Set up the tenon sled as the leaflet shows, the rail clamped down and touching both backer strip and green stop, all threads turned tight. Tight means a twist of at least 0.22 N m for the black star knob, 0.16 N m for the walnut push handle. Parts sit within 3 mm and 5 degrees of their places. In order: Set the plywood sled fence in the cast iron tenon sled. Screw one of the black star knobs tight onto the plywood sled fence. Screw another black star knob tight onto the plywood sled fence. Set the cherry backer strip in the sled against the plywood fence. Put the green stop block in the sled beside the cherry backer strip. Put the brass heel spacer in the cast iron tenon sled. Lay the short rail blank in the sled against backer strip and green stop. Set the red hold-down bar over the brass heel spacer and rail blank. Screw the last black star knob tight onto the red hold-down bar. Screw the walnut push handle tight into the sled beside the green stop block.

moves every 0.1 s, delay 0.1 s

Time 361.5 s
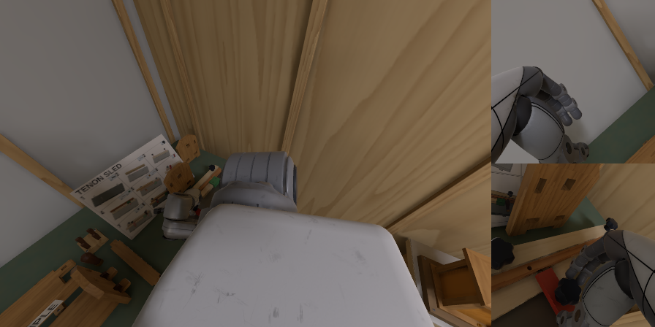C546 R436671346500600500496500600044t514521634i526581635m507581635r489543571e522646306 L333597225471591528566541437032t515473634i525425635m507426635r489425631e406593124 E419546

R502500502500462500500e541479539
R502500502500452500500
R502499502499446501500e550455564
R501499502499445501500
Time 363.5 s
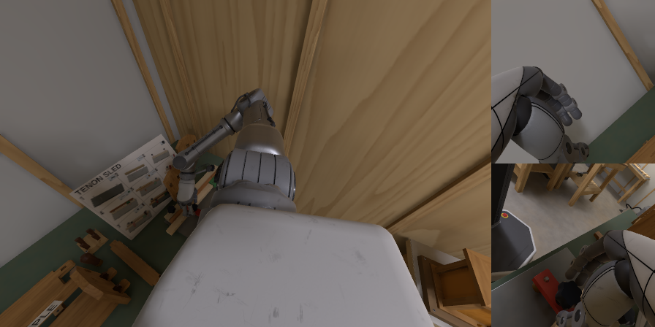C546 R435672346499600500509500400043t514521634i526580635m507581635r489543571e499574383 L333597225470591528566541437032t515473634i525425635m507426635r489425631e406593123 E419546

R500498497501445499500
R501498497501453499500
R501498498501463499500
R501499499501473499500
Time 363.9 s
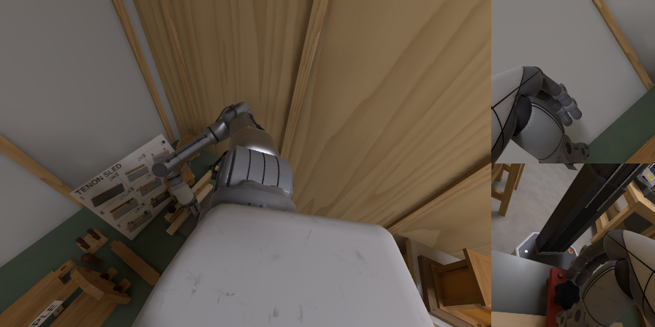C546 R435672345499600499572500431043t514521634i526580635m507581635r489543571e488581381 L333597225471591528566541437032t515473634i525425635m507426635r489425631e407593123 E419546

R501499498501480499500i500499500m500499500
R500499499501488499500t500503501i500496500m500495500
Rt501507501i500492500m500492500
Rt502510500i500490500m500490500
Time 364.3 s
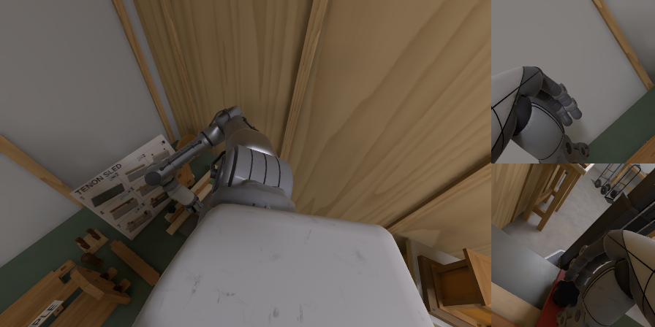C546 R435672345500600500587500451039t514522634i526578635m507578635r489543571e484583380 L333597225470591528566541437032t515473634i525425635m507426635r489425631e407593123 E419546

R501498499500500500500t501507500i500495500m500495500
Rt500500499i500500499m500495500
R501499499t501513497i499493498m500495498r500500499
Rt503528491i498485496m500489495r500500497
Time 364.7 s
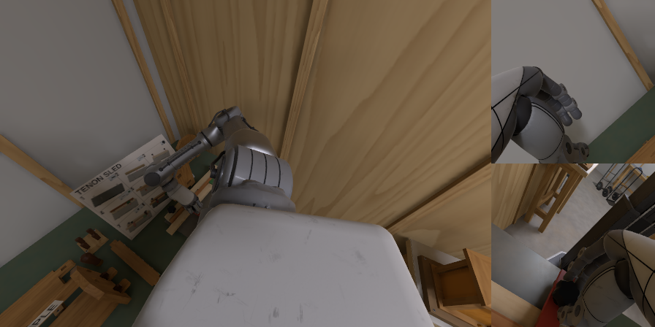C546 R435672345500600500587500451029t515527634i526574635m507570636r489543571e484583380 L333597225471591528566541437032t515473634i525425635m507426635r489425631e407593123 E419546

Rt503531490i498484496m500488494
Rt503530490i498484496r500500497
Rt503530489m499488495r500500497
Rt503530489r500500497
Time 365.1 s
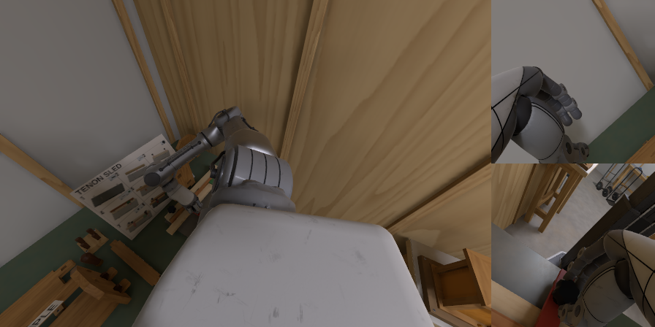C546 R435672345500600500587500451026t515529634i526573635m507569635r489543568e484583380 L333597225471591528566541437032t515473634i525425635m507426635r489425631e407593123 E419546

Rt503532489i497483495r500500497
Rt504537485i497479493m500486494r500501497
R501499499500510500500t504539483i496478492m500485493r500501497
R501499499500522500500t504538484i497479493r500501497
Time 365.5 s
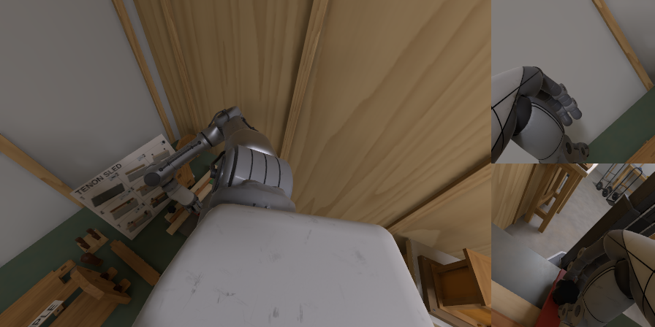C546 R435672345500600500584500446025t515529634i527572636m507568634r489544563e485583380 L333597225471591528566541437032t515473634i525425635m507426635r489425631e407593123 E419546

R501499500500536500500t504537485m499486494e517490505
R501499500500548501500t504536485r500501498
R502499501500554501500t503534487i496481494m499488495
R502499501500555500500t503532488i496482494m500489496r500502499
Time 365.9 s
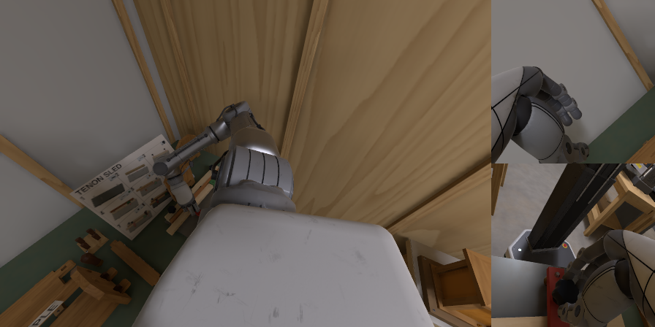C546 R434672346500600501536501407024t515529634i527572636m506568634r489545561e495577382 L333598225471591528566541437032t515473634i525425635m507426635r489425631e407593123 E419546

R503499500500555500500t503531489m500490496
R503499500500555501500t503530489i497483495m500491496e532473504
R503499500500548501500t503530489
R503499500500539501500t503529490
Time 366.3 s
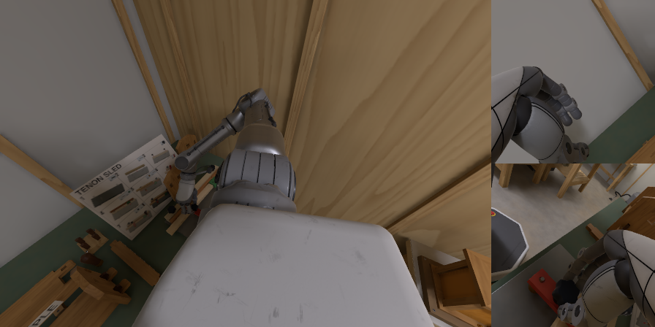C546 R434672346501600501461501408025t515529634i526573636m506568634r489547560e508567384 L333598225471591528566541437032t515473634i525425635m507426635r489425631e407593123 E419546

R503500500500535501500t503529489
R503500498500533501500t502529489e527504496
R503499496499532501500t502530489i497482494e547532487
R503499496499532501500t503532488i497482494m500490496e559553477
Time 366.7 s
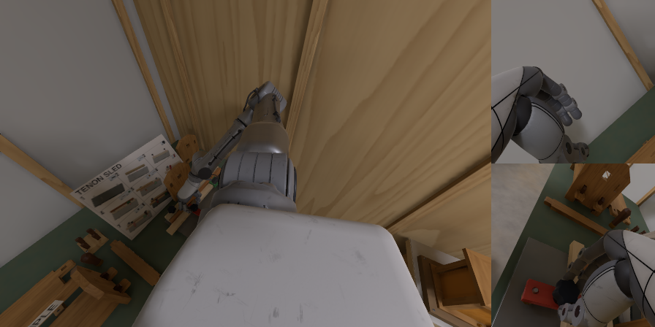C546 R435672347501600501426501432025t515529634i526572636m506568634r489547560e514564384 L333598225471591528566541437032t515473634i525425635m507426635r489425631e407593123 E419546

R504499497500535501500t503535487i498482494
R504499496501542501500t503537486i498481494m501490496
R504499497501549500500t503537485m501489495
R504499496501554500500t504536486i497482494m500487494
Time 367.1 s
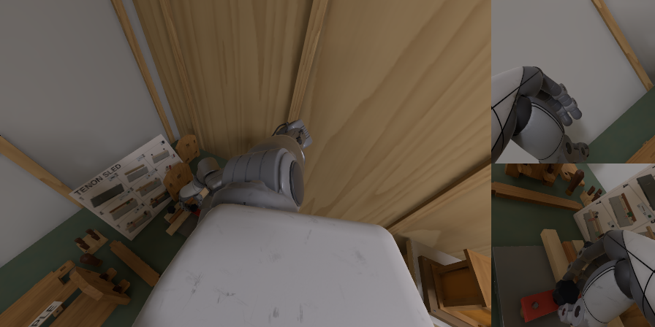C546 R435672347501600499400501491025t515529634i527572636m507568634r489547560e544600361 L333597225471591528566541437032t515473634i525425635m507426635r489425631e406593122 E419546

R503499496501555500500t504534487
R502499495501555500500t503532487i496482494m499487494
R502499495501556500500t503531488
R501499495501556499500t503531489i497483495m500488495
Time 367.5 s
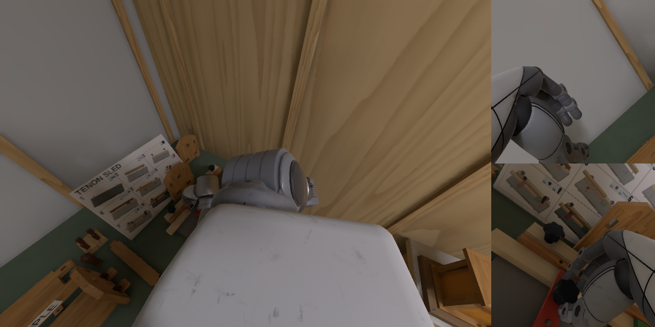C546 R436672347500600499425500566025t515530634i526573636m506568634r489547560e543632325 L333597225471591528566541437032t515473634i525425635m507426635r489425631e406593123 E419546

R501499495501554499500t503531489i497482495e447543434
R500499495501545499500t503531488e451528454
R500499496500535499500t503530489e461515481
R500499497500526499500t503529489e470509493
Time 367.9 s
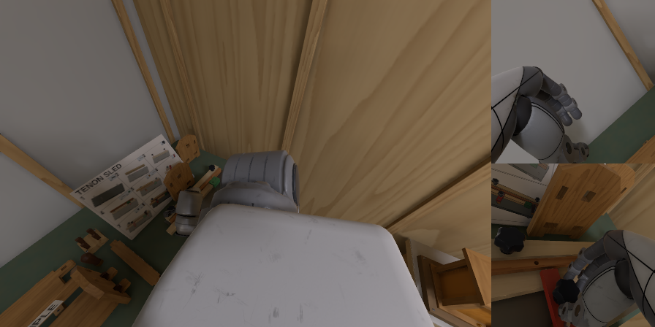C546 R437672347499600500476500597025t515531634i526574636m506569635r489547560e529644307 L333598226471591528566541437032t515473634i525425635m507426635r489425631e406593124 E419546

R500499497500518499500t502529489
R500499497500510499500t502529489
Rt502528489
Rt502529489
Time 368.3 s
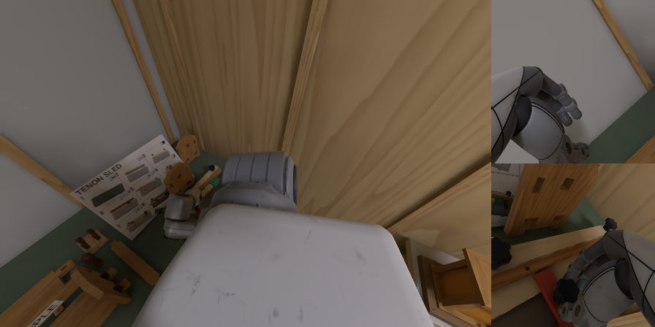C546 R437672346500600500499500600025t515531634i526574636m506569635r489547560e520647303 L333598225471591528566541437032t515473634i525425635m507426635r489425631e406593123 E419546

R500499498t502529489
Rt501522493i498486496m500490496
Rt500508498i499495499m500497499
Rt500499500i500501500m500501500
hold
Rt500499500
Ri499500500m500500499
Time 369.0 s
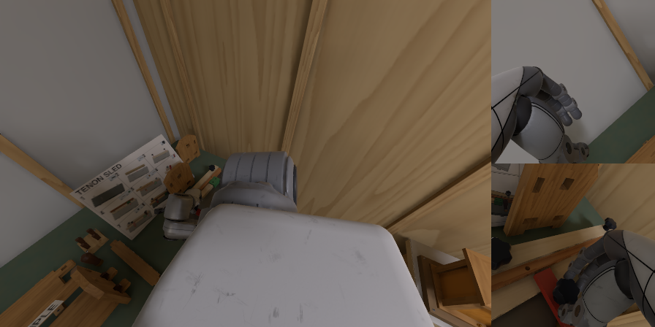C546 R436672346500600500499500600029t515529634i526577636m506571635r489547560e519647303 L333598225471591528566541437032t515473634i525425635m507426635r489425631e406593124 E419546

Rt500497500i500502500m500502500
Rt499494500i499505500m500507500r500499503
Rt499492500i499507499m501510500r500497506
Ri499504499m501510500r500497507
Ri500500499m501504500r500498507
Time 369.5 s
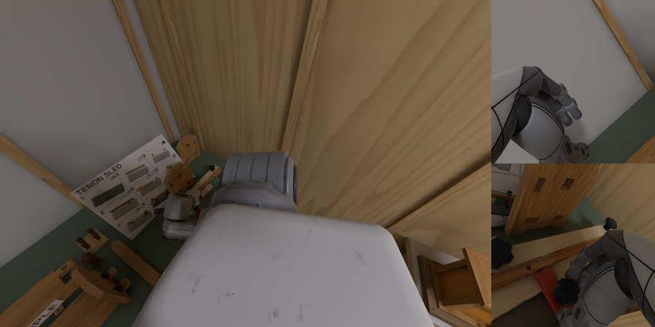C546 R436672346500600500499500600040t514524634i525581636m506578635r489545563e519647303 L333598225471591528566541437032t515473634i525425635m507426635r489425631e406593124 E419546

Rt500499500m501500500
R501499500500498500500i500498500m500498500r500500503
R501499501500488500500r500500502
R501500501500475500500
